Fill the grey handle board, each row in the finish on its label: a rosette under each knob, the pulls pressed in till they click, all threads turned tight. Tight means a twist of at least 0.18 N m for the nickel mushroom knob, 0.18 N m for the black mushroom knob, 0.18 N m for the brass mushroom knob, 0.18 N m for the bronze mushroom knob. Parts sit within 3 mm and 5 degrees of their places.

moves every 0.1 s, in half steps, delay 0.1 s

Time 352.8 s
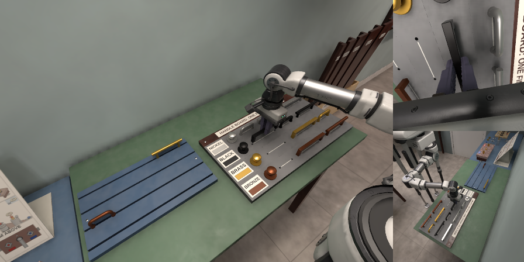C545 R557639381501600499448501585011e622583319

R500510500
R500510500
R500510500
R500510500
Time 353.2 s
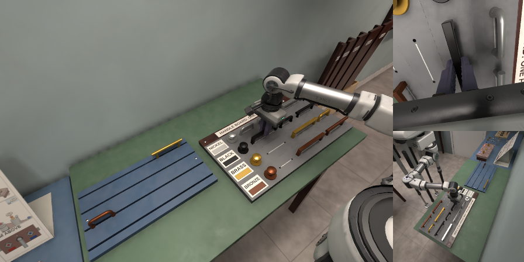C545 R557641381502600499447501585011e622585319

R500510500
R500512500
R500516500
R500520500
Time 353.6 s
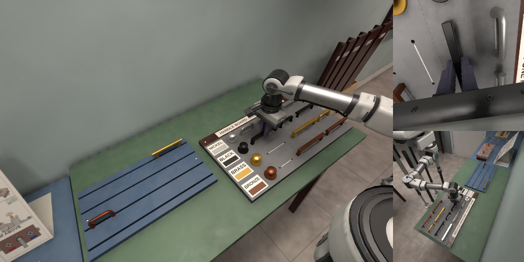C545 R557643381502600500447501585011e622585319

R500524500
R500502500
hold
hold
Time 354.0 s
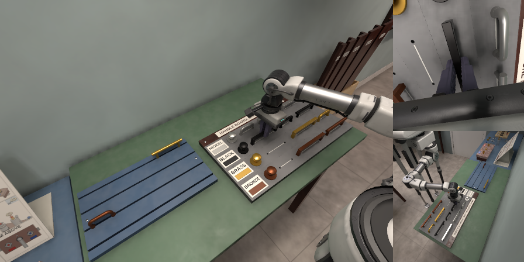C545 R557643381502600500447501585011e622585319

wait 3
R500498500
R500498500500500500516
hold
hold
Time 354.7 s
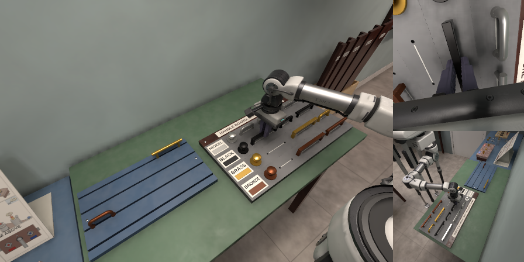C545 R557643381502600500447501585011e622585319

hold
R500498500
hold
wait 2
R500484500
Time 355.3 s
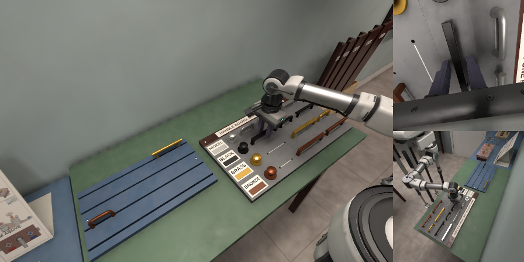C545 R557642381502600500447501585027e622585319

R496466500500500500503
R471456496
R441458492
R418472488
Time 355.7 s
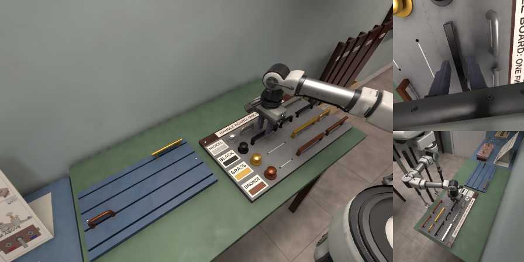C545 R554636381501600500448501585030e621582321

R405486488
R400494488
R398498487
R398502487e430504551
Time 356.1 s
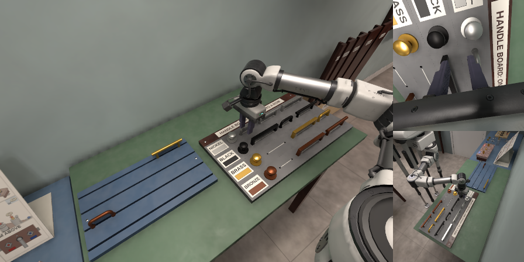C545 R535632379502600500448501585030e610579331

R398502487
R398500487
R398500487
R398500487
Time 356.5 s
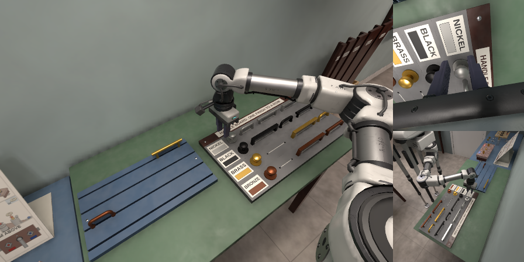C545 R512632376502600500448501585030e595578342

R398500487
R398500487
R398500487
R398500487
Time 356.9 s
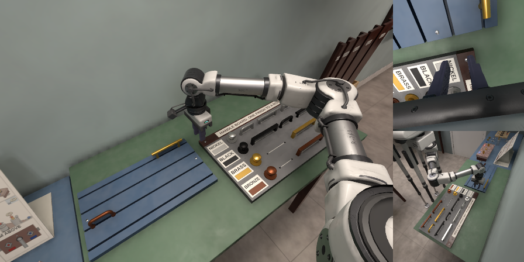C545 R490632374502600500448501585030e576578349

R400502488e412506512
R406504489e415506507
R415506489502500501500e419506503
R441512492
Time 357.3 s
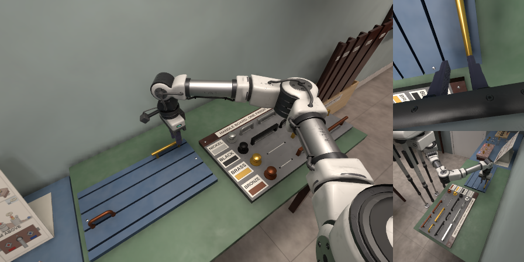C545 R468633372501600500448501585030e556578352

R469516495
R489512499
R497504501
hold
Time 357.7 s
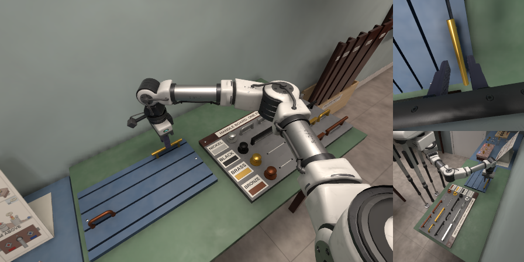C545 R460635371501600501448500585030e548579352

hold
R499510502
R499520502501500503500
R499528502
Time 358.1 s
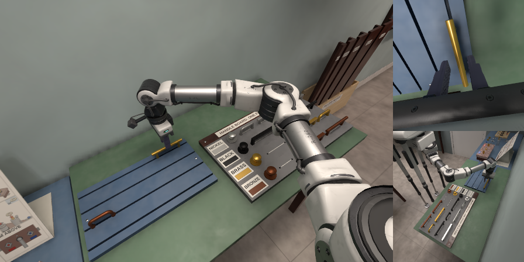C545 R459637371501600501448500585030e548580352

R499530502
R499526502
R500518500
hold
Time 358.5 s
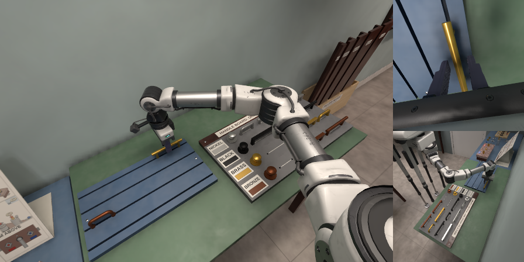C545 R459643371500600501448499585030e548583353

hold
R500500500500500500470
hold
hold
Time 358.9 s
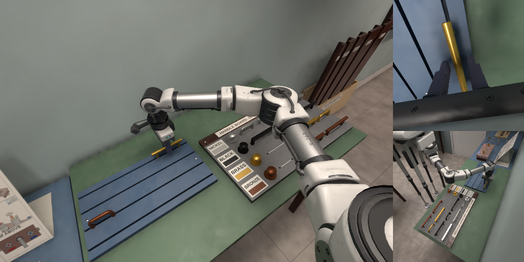C545 R459643371500600501448499585029e548583353

hold
hold
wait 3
R500486500
R502468501
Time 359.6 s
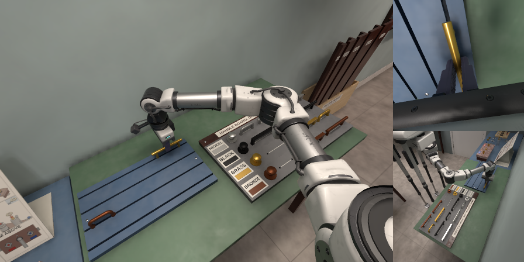C545 R459643371500600501448499585011e548583353

R512444499
R526428498
R557430499
R584444499
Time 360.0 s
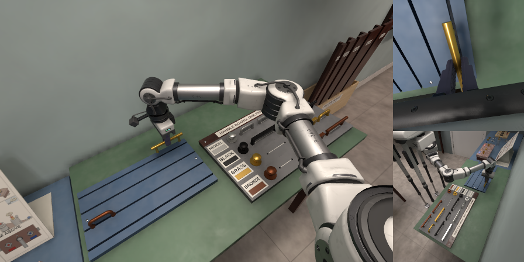C545 R462632371500600502448499585011e551578352

R603466498
R608484496
R610494497
R612498498
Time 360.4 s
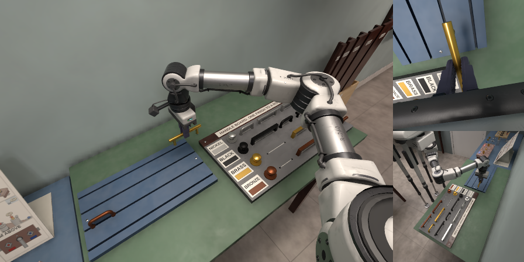C545 R483624370500600502448498585011e571574350

R615502497
R612502498e598516459
R610500497e592512454
R610500497e589510447
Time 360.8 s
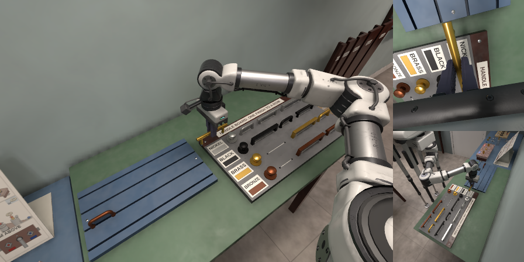C545 R507624369500600501448499585011e593576342

R612500498e585506441
R612498498
R612498498
R610502497
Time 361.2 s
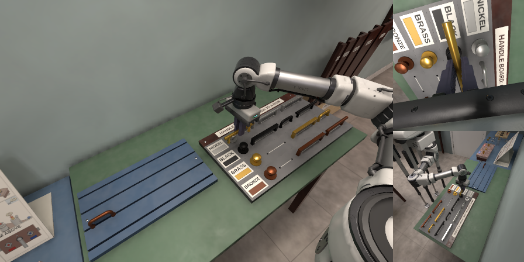C545 R531624368500600501448499585011e612577329

R610508497
R606516497
R591536498
R571554499
